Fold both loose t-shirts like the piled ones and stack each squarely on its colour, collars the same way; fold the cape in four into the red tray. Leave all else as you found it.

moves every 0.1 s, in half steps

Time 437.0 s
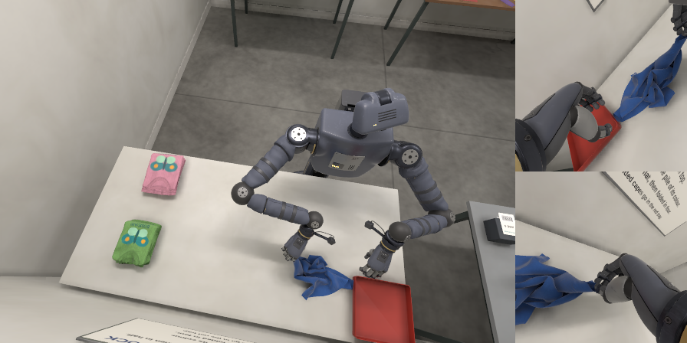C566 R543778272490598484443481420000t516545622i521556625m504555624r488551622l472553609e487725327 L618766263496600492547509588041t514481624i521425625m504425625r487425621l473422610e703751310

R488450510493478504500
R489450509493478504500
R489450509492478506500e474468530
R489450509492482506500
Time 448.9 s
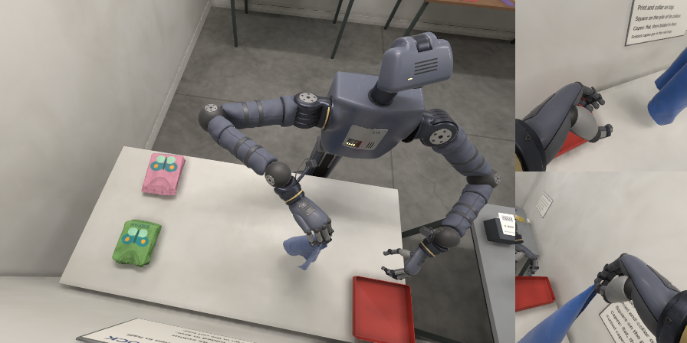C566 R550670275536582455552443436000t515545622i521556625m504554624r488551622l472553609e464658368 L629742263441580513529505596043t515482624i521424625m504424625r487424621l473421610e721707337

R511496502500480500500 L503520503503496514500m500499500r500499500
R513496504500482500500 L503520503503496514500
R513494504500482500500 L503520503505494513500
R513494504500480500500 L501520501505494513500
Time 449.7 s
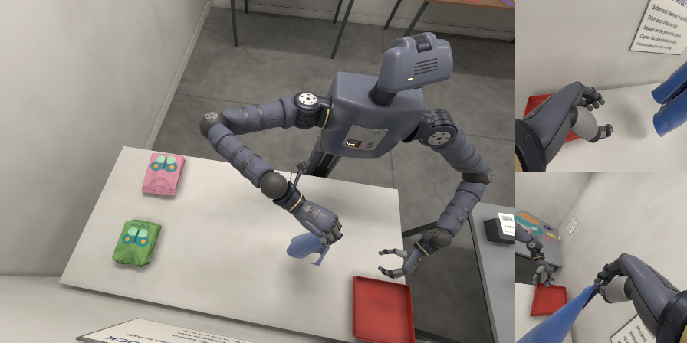C566 R556668278547582468568443454000t515545622i521556625m504554624r488551622l472553609e466660361 L629751264426566513521505598044t515482624i521423625m504423625r487423621l473421610e721711343

R514496508500482500500 L501520501503494514500t500501500
R513496510500482500500 L503522503503494514500
R514494511501480499500 L503520503505496513500
R514494511501480499500 L500520503505496513500
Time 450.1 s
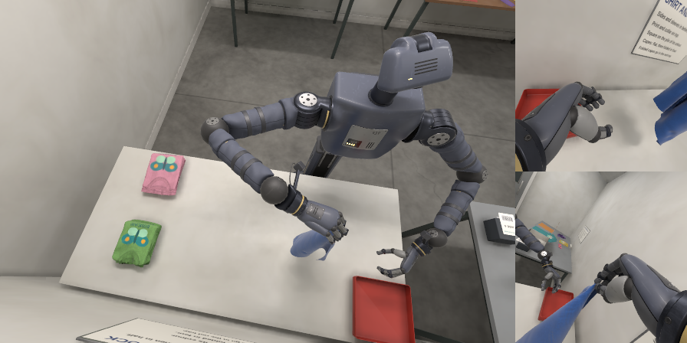C566 R560667280551582475574443464000t515545622i521556625m504554624r488551622l472553609e467662357 L630755265419557512517504598045t515483624i521423625m504423625r487423621l473421610e719715346

R516496512500480500500e507500481 L501522501505496513500m500499500r500499500
R516496512500480500500 L500522503503496514500
R516494512500482500500 L502520504502496513500e482526519
R516496512500482500500 L502522504503494511500
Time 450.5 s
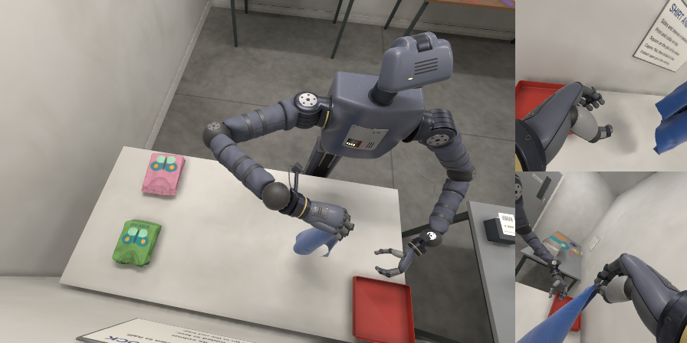C566 R563666283555582483578443475000t515545622i521556625m504554624r488551622l472553609e469663353 L630759265413549511514503599045t515483624i521423625m504422625r487422621l473421610e716721351

R517494514500480500500 L501520501505494513500t500501500i500499500l500499500
R517494514500480500500 L501522501505496513500
R516496512500482500500 L501522501503496514500
R517496514500482500500 L500522503503496514500
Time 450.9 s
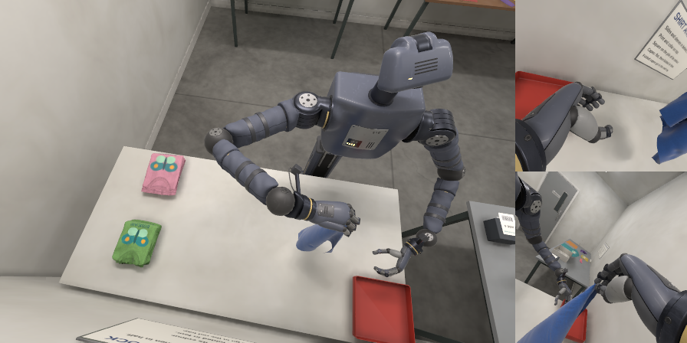C566 R567665286557582490581443487000t515545622i521556625m504554624r488551622l472553609e471664348 L630763265409540509510501600046t515484624i521422625m504422625r487422621l473420610e710727355

R515496514500482500500 L500518503503496511500
R510496510500488500500 L500512503502496507500
L500504500
L500500500500500500500
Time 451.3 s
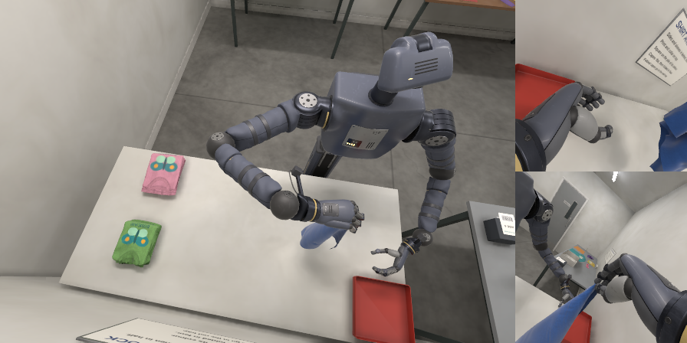C566 R569664288557582495582443494000t515545622i521556625m504554624r488551622l472553609e472664345 L630766266406534507507500600046t515484624i521422625m504422625r487422621l473420610e706731358

hold
hold
hold
hold
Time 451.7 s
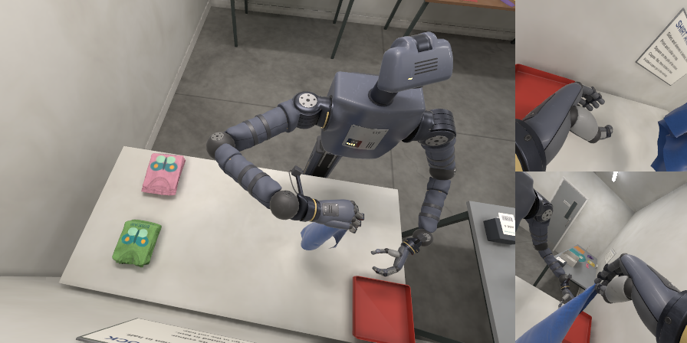C566 R569664288557582495582443494000t515545622i521556625m504554624r488551622l472553609e472664345 L630766266406534507508500600046t515484624i521422625m504422625r487422621l473420610e706731357

hold
hold
hold
hold
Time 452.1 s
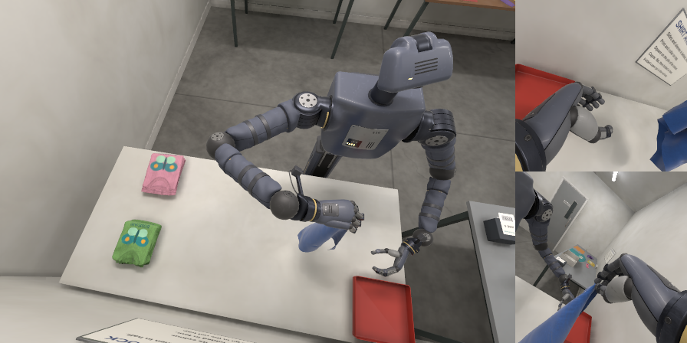C566 R569664288557582495582443494000t515545622i521556625m504554624r488551622l472553609e472664345 L630766266406534507508500600046t515484624i521422625m504422625r487422621l473420610e706731357

hold
hold
hold
hold
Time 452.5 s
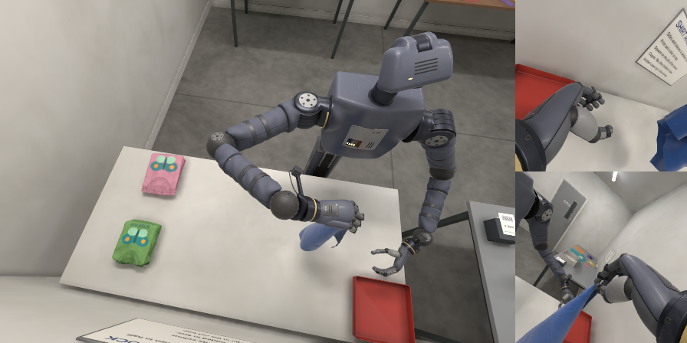C566 R569664288557582495582443494000t515545622i521556625m504554624r488551622l472553609e472664345 L630766266406534507508500600046t515484624i521422625m504422625r487422621l473420610e706731357

hold
hold
hold
hold
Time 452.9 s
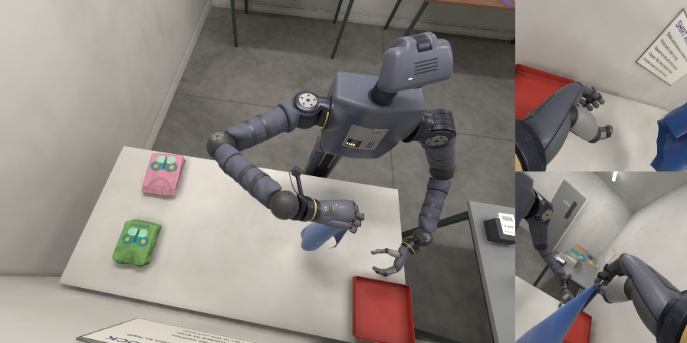C566 R569664288557582495582443494000t515545622i521556625m504554624r488551622l472553609e472664345 L630766266406534507508500600046t515484624i521422625m504422625r487422621l473420610e706731357

hold
hold
hold
hold
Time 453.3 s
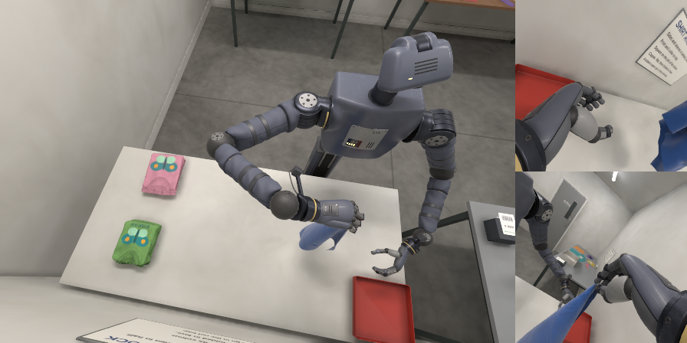C566 R569664288557582495582443494000t515545622i521556625m504554624r488551622l472553609e472664345 L630766266406534507508500600046t515484624i521422625m504422625r487422621l473420610e706731357

hold
hold
hold
hold
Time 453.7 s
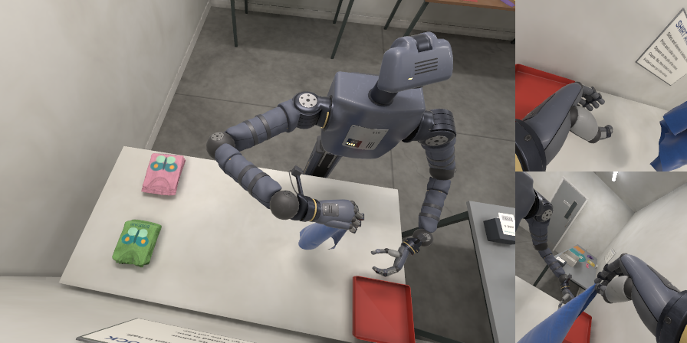C566 R569664288557582495582443494000t515545622i521556625m504554624r488551622l472553609e472664345 L630766266406534507508500600046t515484624i521422625m504422625r487422621l473420610e706731357

hold
hold
hold
hold
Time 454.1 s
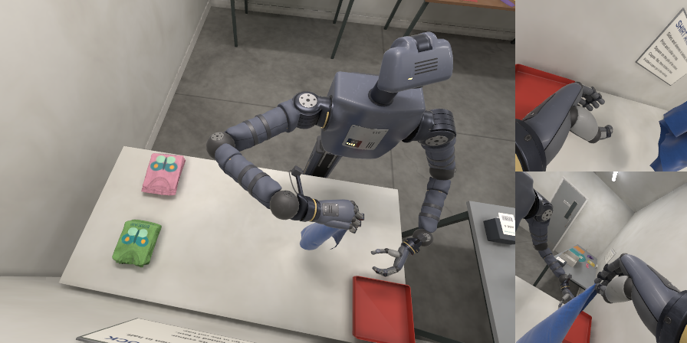C566 R569664288557582495582443494000t515545622i521556625m504554624r488551622l472553609e472664345 L630766266406534507508500600046t515484624i521422625m504422625r487422621l473420610e706731357

hold
hold
hold
hold
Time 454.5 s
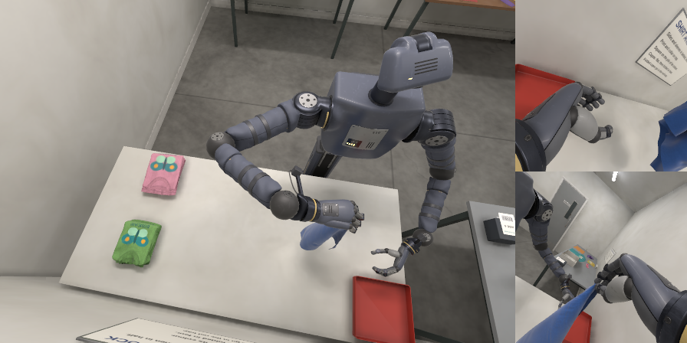C566 R569664288557582495582443494000t515545622i521556625m504554624r488551622l472553609e472664345 L630766266406534507508500600046t515484624i521422625m504422625r487422621l473420610e706731357

hold
hold
hold
hold
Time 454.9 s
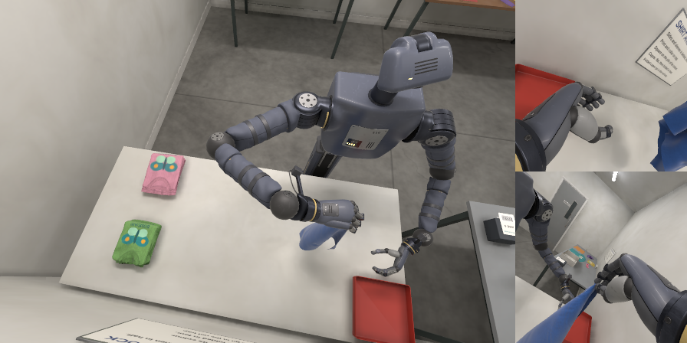C566 R569664288557582495582443494000t515545622i521556625m504554624r488551622l472553609e472664345 L630766266406534507508500600046t515484624i521422625m504422625r487422621l473420610e706731357

hold
hold
hold
hold
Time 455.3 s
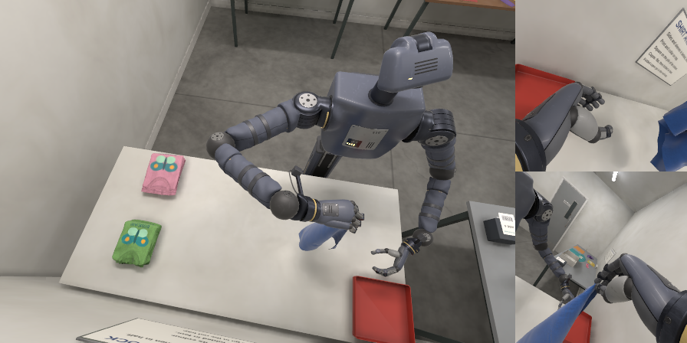C566 R569664288557582495582443494000t515545622i521556625m504554624r488551622l472553609e472664345 L630766266406534507508500600046t515484624i521422625m504422625r487422621l473420610e706731357

hold
hold
hold
hold
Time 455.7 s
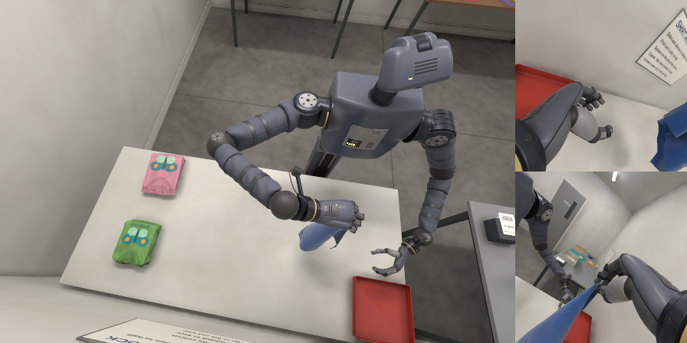C566 R569664288557582495582443494000t515545622i521556625m504554624r488551622l472553609e472664345 L630766266406534507508500600046t515484624i521422625m504422625r487422621l473420610e706731357

hold
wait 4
R504500504500496500500 L498494496500510497500
R509500508500492500500 L496488493497520494500r500499500
R512500508500490500500 L494484489496524493500
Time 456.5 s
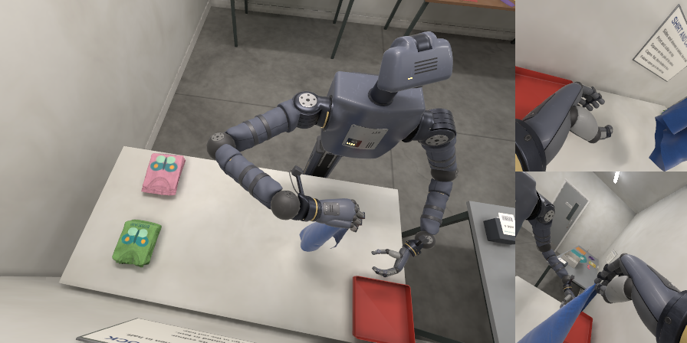C566 R570664289557582497582443496000t515545622i521556625m504554624r488551622l472553609e473664344 L629765265408536513515501599046t515484624i521422625m504422625r487422621l473420610e707730354

R513500507500490500500 L494484489497526494500t500501500i500499500m500499500l500499500
R512500508500490500500 L494484492497526494500
R510500510500490500500e509512481 L493484493496524493500
R510500510500492500500e509516481 L490484496496524493500
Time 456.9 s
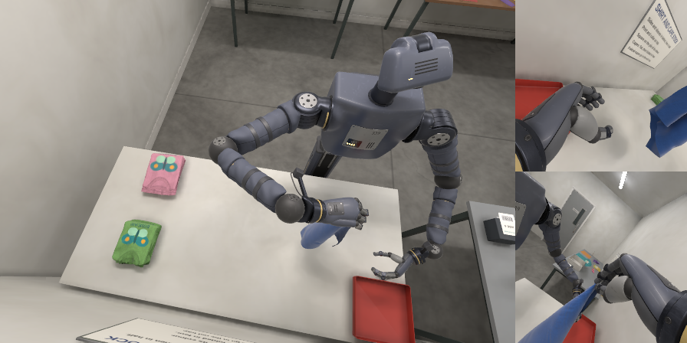C566 R572664291557582501582443502000t515545622i521556625m504555624r488551622l472553609e475666341 L628762264414541529533502594048t515485624i521422625m504422625r487421621l473419610e706728345

R512500508500492500500 L489484495497524494500r500499500
R510498507500490500500 L489484495497524494500
R510498507500490500500 L489484495496524493500t500501500i500499500m500499500l500499500
R510500507500490500500 L489486498496524493500
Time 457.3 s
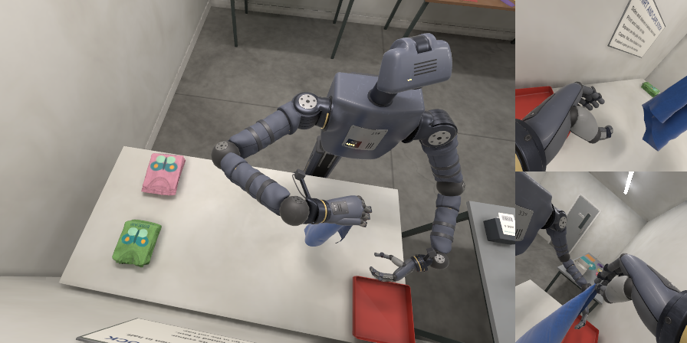C566 R575664293557582505582443508000t515545622i521556625m504555624r488551622l472553609e477667338 L626759263422546543550503587048t515485624i521421625m504421625r487420621l473419610e704726336

R510500507500492500500 L486484498497524494500e485482458
R509500508500492500500e511510486 L486484498497524494500e491484475
R509500508500490500500e514518483 L487484499496526493500r500499500e483486459
R509502505501490499500 L486486500496526493500e480486460
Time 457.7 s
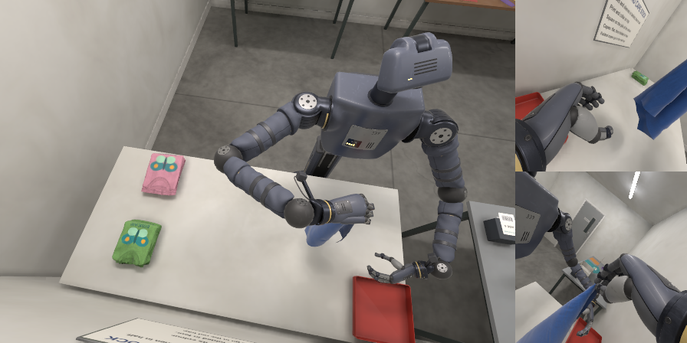C566 R577664294556582509581443513000t515545622i521556625m504555624r488551622l472553609e479669335 L624756264434551555565503576049t515485624i521421625m503421625r487420621l472418610e701723327

R509500505500490500500 L486484498497524494500t500501500i500499500l500499500
R507500507500490500500 L484486502497524494500
R507498507500492500500e515512484 L484484502496524493500m501499500
R507498507500492500500e514512485 L484484502496524493500e476486464
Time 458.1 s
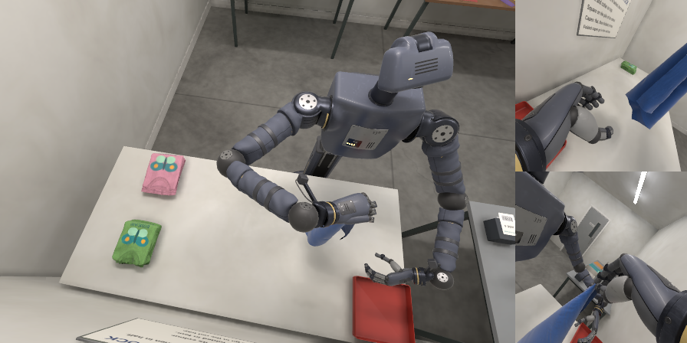C566 R578664296556582513580443519000t515545622i521556625m504555624r488551622l472553609e481671332 L621752264447555565578501563051t515486624i521420625m504420625r487420621l472417610e696720319

R507500507500490500500 L484486502497524494500t500501500r500499500
R506500505500492500500 L483488503496524496500
R507498504500494500500 L483484503494524497500i500499500
R506500505501496501500 L482486508493524499500
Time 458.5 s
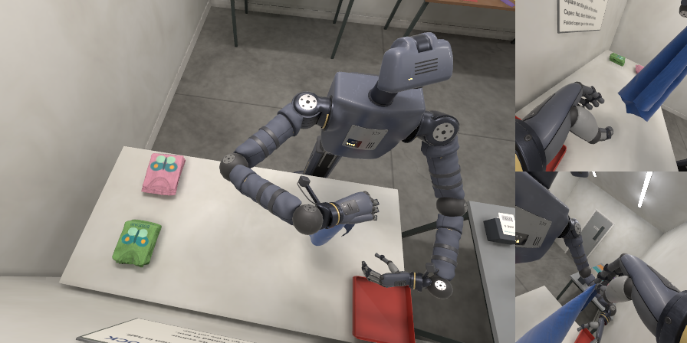C566 R580664297555582516579443524000t515545622i521556625m504555624r488551622l472553609e483671329 L618750265461559571588500548052t515487624i521420625m504420625r487419621l472417610e690718312

R506500505500496500500e507508493 L480486509493524499500m500499500l500499500
R506500505500494500500e508508491 L479484508493524499500
R506500505500494500500e507504493 L478486509493524499500t500501500r500499500
R506498505500494500500e505500494 L476486511493524499500
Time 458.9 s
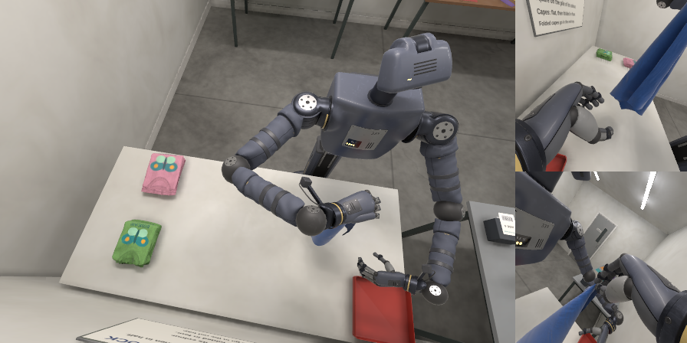C566 R581664298554582518578443526000t515545622i521556625m504555624r488551622l472553609e485672328 L614747267475563573595502531053t515487624i521419625m504419625r487419621l472416610e685716307

R506500505500494500500e505502494 L476486511493524499500i500499500
R504500504500496500500e505500494 L475486512493524499500
R504500504500496500500e505500494 L474486514493524499500t500501500m500499500l500499500
R504498504500494500500e505500494 L472484515494524500500
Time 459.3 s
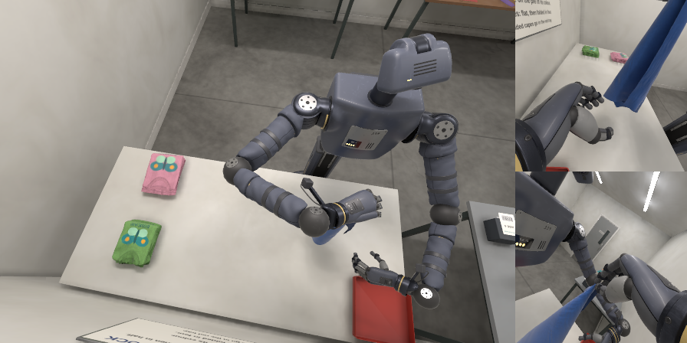C566 R582664299553582520577443529000t515545622i521556625m504555624r488551622l472553609e486673326 L609744269489567573599502513054t515488624i521418625m504419625r487418621l472416610e678714302

R504500504500494500500e511506491 L472486515494524500500i500499500r500499500
R504500504500496500500e510508493 L471486516493524499500
R504500504500496500500e511512491 L469488518493524499500
R504500504500494500500e511510491 L471488519493524499500
